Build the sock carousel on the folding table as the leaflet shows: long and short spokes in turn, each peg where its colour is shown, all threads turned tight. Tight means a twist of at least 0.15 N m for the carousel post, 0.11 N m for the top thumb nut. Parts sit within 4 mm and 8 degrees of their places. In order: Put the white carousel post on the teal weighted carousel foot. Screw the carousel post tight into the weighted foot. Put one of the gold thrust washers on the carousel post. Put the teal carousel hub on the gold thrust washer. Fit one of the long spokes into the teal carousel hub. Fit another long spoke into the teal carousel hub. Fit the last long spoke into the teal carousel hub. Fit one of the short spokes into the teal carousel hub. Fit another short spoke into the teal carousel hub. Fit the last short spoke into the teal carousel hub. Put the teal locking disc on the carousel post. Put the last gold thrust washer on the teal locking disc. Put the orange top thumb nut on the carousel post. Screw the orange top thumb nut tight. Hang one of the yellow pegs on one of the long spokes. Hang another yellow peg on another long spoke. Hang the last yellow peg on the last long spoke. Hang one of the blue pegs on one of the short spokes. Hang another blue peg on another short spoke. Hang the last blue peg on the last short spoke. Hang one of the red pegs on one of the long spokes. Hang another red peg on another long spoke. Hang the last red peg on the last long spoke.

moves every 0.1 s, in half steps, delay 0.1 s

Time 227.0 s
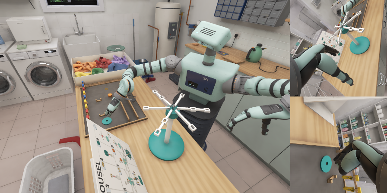C537 R454643395469595508452491413000t518537567i514540605m505537563e479618485 L585585322500600499597500478081t513510603i518411604m503410605e664567351

R501472503489502463500
R501474503488502465500
R502476501490502470500
R502480501494502477500
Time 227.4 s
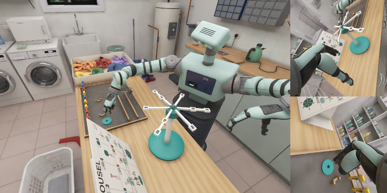C537 R455638394495600501449498414000t518537567i514540605m505537563e479615485 L584585322500600499597500478081t513510603i518411604m503410605e664567351

hold
hold
R501496503
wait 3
R502478510
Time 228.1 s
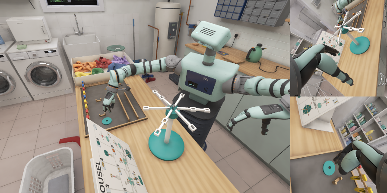C537 R455637395500600500449500414000t518537567i514540605m505537563e479615485 L584585322500600499597500478081t513510603i518411604m503410605e664567351

R503458517
R503454517
R504460515
R502474510
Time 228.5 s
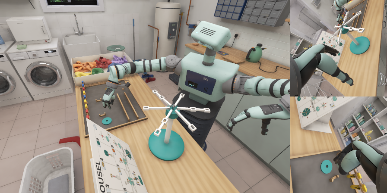C537 R455629397500600500449500414000t518537567i514540605m505537563e478610487 L584585322500600499597500478081t513510603i518411604m503410605e664567351

R500490504
hold
hold
hold
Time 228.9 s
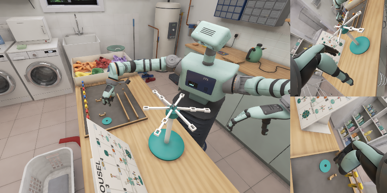C537 R455628398500600500449500414000t518537567i514540605m505537563e478609487 L584585322500600499597500478081t513510603i518411604m503410605e664567351

Rt500500507i499507502
Rt499492525i498523504
Rt496472535i497535502
Rt496457528i500540497
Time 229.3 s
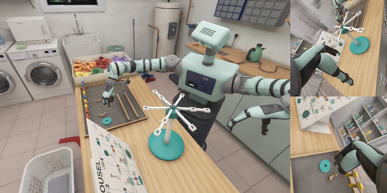C537 R455628398500600500449500414000t517535583i513554608m505537563e478609487 L584585322500600499597500478081t513510603i518411604m503410605e664567351

Rt497461513i501529496
Rt499475501
Rt499489498i500507498
hold
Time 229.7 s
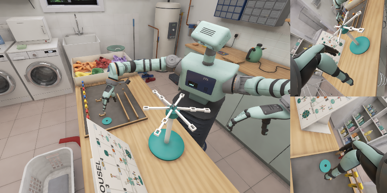C537 R455628398500600500449500414057t513492604i513588604m505537563e478609487 L584585322500600499597500478081t513510603i518411604m503410605e664567351

R501500503499502497500t500505501i500498501
R491512504493510492500t500509499i500492501
R479530507488520485500t500513494i500489496
R463550511482528478500i500489491
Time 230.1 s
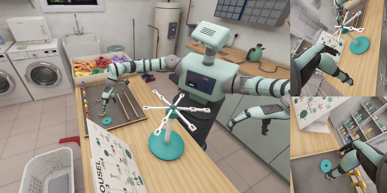C537 R454630398504600496444499417050t513497604i513583605m505537563e478610488 L585585321500600499597500478081t513510603i518411604m503410605e664567351

R458566512478534473500t500504494i500496494
R465576507479534476500t500501497i500499497
R477578502483528480500t500505498i500497501m500500499
R493562496490516488500t500501498i500499498m500499500
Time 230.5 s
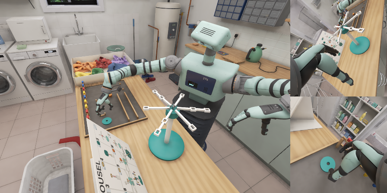C537 R445648399522595478425502434038t513505597i513574598m505537562e480621492 L584585322500600499597500478081t513510603i518411604m503410605e664567351

R503542495496506496500t500504500i500496500m500500499
R504520496498502499500t500507500i500493500m500500497
Rt500498500i500501499m500501500
R504498502t500496499m500500501
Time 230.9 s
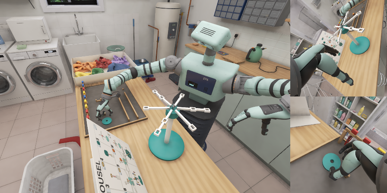C537 R445654398523594475423502437030t513510596i513569598m505537560e481625492 L584585322500600499597500478081t513510603i518411604m503410605e664567351

hold
R502498501
R505508498
R507518495
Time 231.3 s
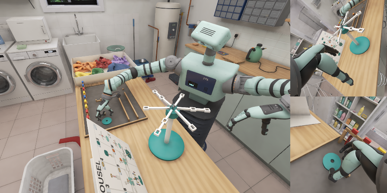C537 R446655397523594475423502437037t513505596i513574597m505537562e481625492 L584585322500600499597500478081t513510603i518411604m503410605e664567351

R507518495
R505512498
R504506500
R504502500
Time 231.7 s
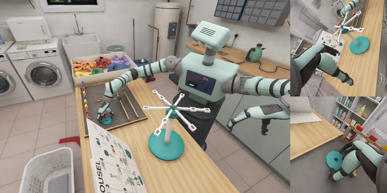C537 R447659396523594475423502437037t513505596i513574597m505537562e482627491 L584585322500600499597500478081t513510603i518411604m503410605e664567351

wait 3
Rt500504496i500495495
Rt500505495
Rt500504497i500497498
Rt500501502i500500502
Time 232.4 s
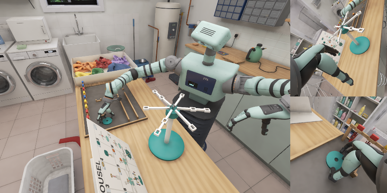C537 R447659396523594475423502437033t513508592i513570592m505537562e482627491 L584585322500600499597500478081t513510603i518411604m503410605e664567351

Rt500502503i500496502m500500498
Rt500504501i500494500m500500497
Rt500506498i500493498
Rt500507497m500500497
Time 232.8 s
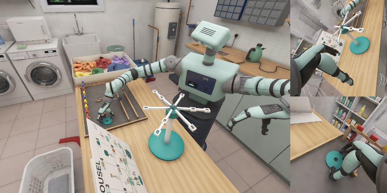C537 R447658396523594475423502437032t513508594i513570594m505537560e482627491 L585585322500600499597500478081t513510603i518411604m503410605e664567351

hold
Rm500500497
Rt500507499
hold
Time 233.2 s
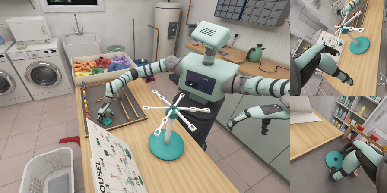C537 R447659396523594475423502437032t513508592i512570593m505537556e482627491 L584585322500600499597500478081t513510603i518411604m503410605e664567351

Ri501493498m500500498
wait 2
R496482507m500501498
R492462512
R491438513t500506498i501494498
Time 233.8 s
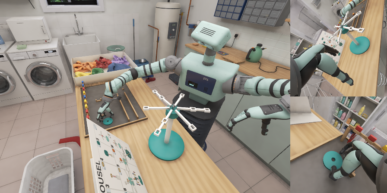C537 R446657397523594475423502437026t513513592i513565591m505537554e482627491 L584585321500600499597500478081t513510603i518411604m503410605e664567351

R494418513t500506498i501495499
R500422509t500502499i500496501m500499509
R503458504i500496501
Rt501501500i500496501
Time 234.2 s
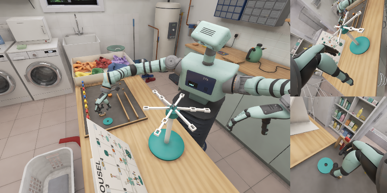C537 R445642399523594475423502437017t513518590i514559591m505536557e480619492 L584585322500600499597500478081t513510603i518411604m503410605e664567351

Rt501503500i501495500
Rt501504500i501495500m500500501
Rt501504500i501495500
Rt500504500i500495500
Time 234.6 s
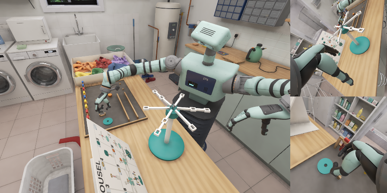C537 R445642399523594475423502437011t514521590i515553591m505536562e480619492 L584585322500600499597500478081t513510603i518411604m503410605e664567351

Rt500504500i500495500
Rt500503500i500495500
Rt500504500i500495500
R502496501t500504500i500495500
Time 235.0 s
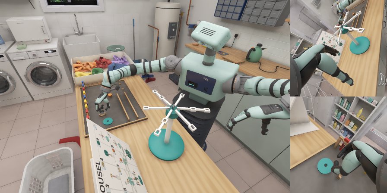C537 R445642399523594475423502437004t514525591i515548592m505536562e480619492 L584585322500600499597500478081t513510603i518411604m503410605e664567351

Rt500504500i500495500
Rt500504500
Rt500504500
R504506502t500498500i499509500
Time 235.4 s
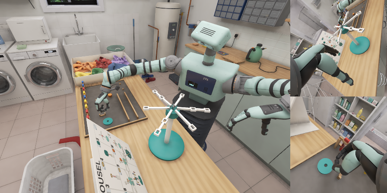C537 R445642399523594475423502437000t514530591i516543592m505536562e480619492 L584585322500600499597500478081t513510603i518411604m503410605e664567351

R506530496t500491500i498515499
R508548493t499486500i498519499
R508550493t499483500i498518500
R510540494t498483504i498518505
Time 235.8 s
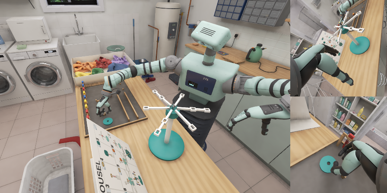C537 R446651397523594475423502437019t514518591i514562591m505536562e481623492 L584585322500600499597500478081t513510603i518411604m503410605e664567351

R505518498t499487505i499512505
R504502502
hold
Rt500499500
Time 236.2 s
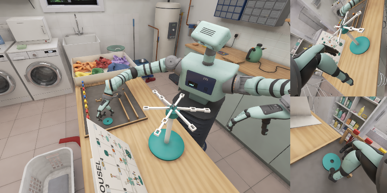C537 R447654397523594475423502437037t513505596i513574596m505536562e481625492 L584585322500600499597500478081t513510603i518411604m503410605e664567351

R502502501
R504514496
R507520495
R508516497
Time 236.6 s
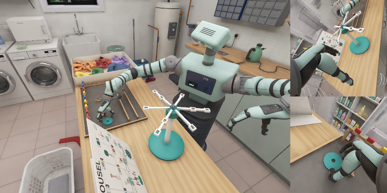C537 R448656396523594475423502437038t513505595i513574596m505536562e481626491 L584585322500600499597500478081t513510603i518411604m503410605e664567351

R505510498
R503504499
R503500499
hold
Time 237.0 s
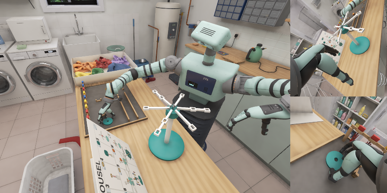C537 R448659396523594475423502437038t513505595i513574596m505536562e482627491 L584585322500600499597500478081t513510603i518411604m503410605e664567351

hold
Rt500502498i500498498
Rt500505495i500495495
hold
Rt500500501i500499501
R503498504t500502503i501498503m500500499
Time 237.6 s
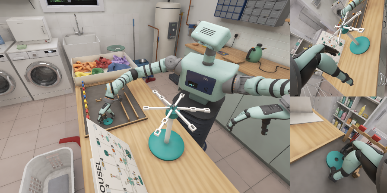C537 R448659395523594475423502437033t513508592i513571592m505536562e482627491 L584585322500600499597500478081t513510603i518411604m503410605e664567351

Rt500504502i501495501m500500497
Rt500505498i501494497
Rm500500497
Rt500505498m500500497
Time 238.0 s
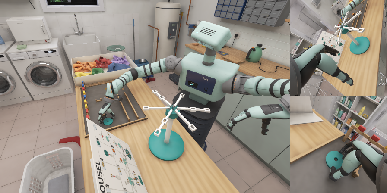C537 R448659396523594475423502437032t513508594i513570593m505537560e482627491 L585585322500600499597500478081t513510603i518411604m503410605e664567351

Rt500507499i500494499
Ri500494499m500500497
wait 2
Rm500501498
hold
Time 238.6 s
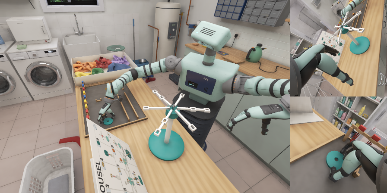C537 R448659396523594475423502437033t513508592i513570592m505537554e482627491 L584585322500600499597500478081t513510603i518411604m503410605e664567351

hold
R497482505
R493462510
R491438513
R491416513
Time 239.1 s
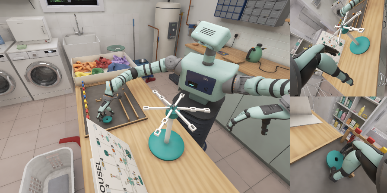C537 R447652397523594475423502437033t513508592i513570592m505538554e481624492 L584585322500600499597500478081t513510603i518411604m503410605e664567351

R499402511
R513398502
R530398490
R543402481
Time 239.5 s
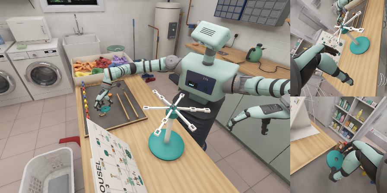C537 R449630397523594475423502437033t513508592i513570592m505538554e478613491 L584585322500600499597500478081t513510603i518411604m503410605e664567351

R552408477
R556410474
R558410473
R558410473
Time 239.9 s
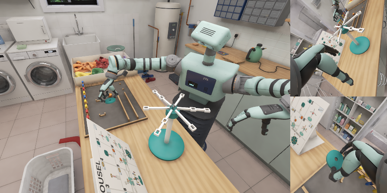C537 R461611392523594475423502437032t513509592i513570592m505538554e478602484 L584585322500600499597500478081t513510603i518411604m503410605e664567351

R558412473t501507499i501493499m500500499
R559414471
R565420468498498499500
R573430467
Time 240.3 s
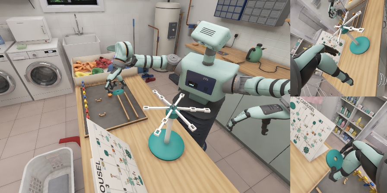C537 R474593385523594475423502436032t513509592i513570592m505538553e479591475 L584585322500600499597500478081t513510603i518411604m503410605e664567351

R582444465
R589456462
R594472460e521476441
R597486459
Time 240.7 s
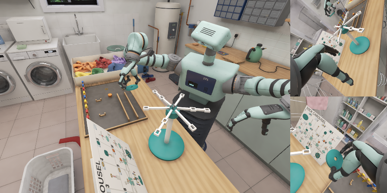C537 R491584378523594475423502436032t513509592i513570592m505538553e482583467 L584585322500600499597500478081t513510603i518411604m503410605e664567351

R597494459
R597498459
R598500460
R598500462
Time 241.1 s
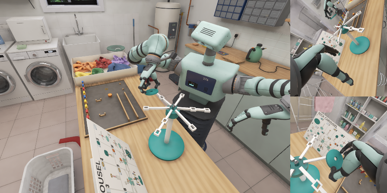C537 R515583367523594475423502436032t513509592i513570592m505538553e490576452 L585585321500600499597500478081t513510603i518411604m503410605e664567351

R592500463
R582504465e541492445
R555518479e528506458
R527528491e508518479
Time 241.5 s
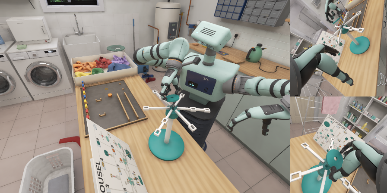C537 R533586360523594475423502436032t513509592i513570592m505538553e499573441 L585585321500600499597500478081t513510603i518411604m503410605e664567351

R509520500
hold
hold
hold
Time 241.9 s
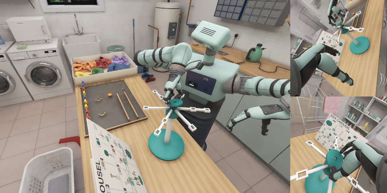C537 R534589359524594475423502436032t513509592i513570592m505538553e499575440 L584585321500600499597500478081t513510603i518411604m503410605e664567351

hold
hold
R497496505
hold
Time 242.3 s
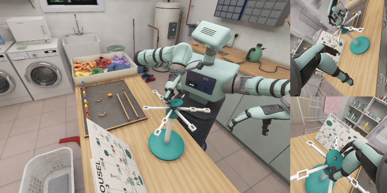C537 R534589359524594475423502436032t513509592i513570592m505538553e499575440 L585585321500600499597500478081t513510603i518411604m503410605e664567351

hold
hold
R499494502523502521500t499507499
R497494501542502537500
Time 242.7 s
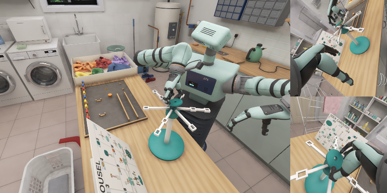C537 R533589360518597481423502437032t513509592i513570592m505538553e501572439 L584585322500600499597499478081t513510603i518411604m503410605e664567351

R501498503529500528500
R502504505
R497510505
R495512506500500500500
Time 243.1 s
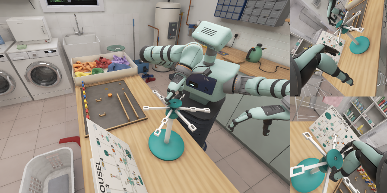C537 R533590360505600494423500437032t512509592i513569592m505538553e507567436 L585585321500600499597500478081t513510603i518411604m503410605e664567351

R498514504
R501514503
R504512502
R503510504
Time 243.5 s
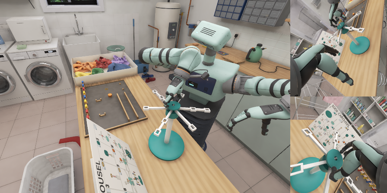C537 R533594360505600494423500437032t512509592i513569592m505538553e506569436 L585585321500600499597500478081t513510603i518411604m503410605e664567351

hold
hold
hold
hold
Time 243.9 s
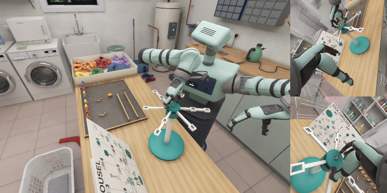C537 R533595360505600494423500437032t511509592i513570592m505538553e505570436 L585585321500600499597500478081t513510603i518411604m503410605e664567351

Rt501503499i501497499
Rt501500500i500499500
Rt500499501i500501501
Rt501498503i500502503
Rt499497503i500504504
Rt500497503m500500501
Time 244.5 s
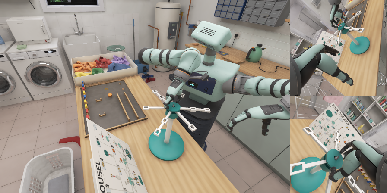C537 R533595360505600494423500437034t512507594i513571594m505538553e505570436 L585585321500600499597500478081t513510603i518411604m503410605e664567351

Rt499498502i500502502
hold
Rt501500500m500499504
Rm500499506
